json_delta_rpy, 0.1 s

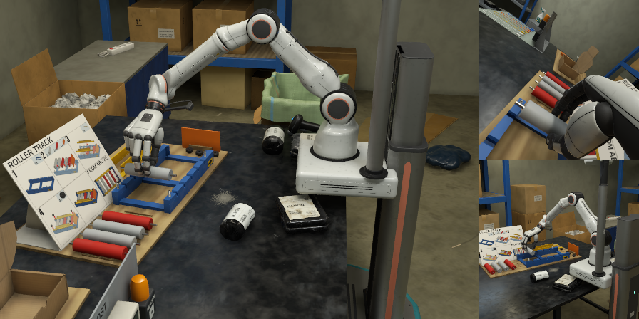R 678 174 132, 4 21 -98, 18 96 22, 33, tips 21 40 177, 34 94 178, 9 95 177, -15 60 80, -31 59 72. Base. Camera 150 1877 977, 12 -90 -42, -99 -13 0

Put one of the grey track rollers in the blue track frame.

{"arm": {"position": {"x": -2.1, "y": -14.4, "z": -7.9}, "grip": 0.13}}
